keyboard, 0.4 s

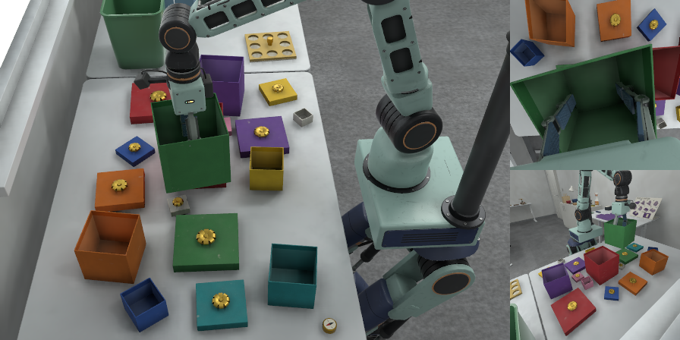R -136 826 893, 0 100 0, -25 0 97, 93. Base. Camera 1857, 0 71 70, 100 0 0

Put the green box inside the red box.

> a9 r13 w96 e6 z2
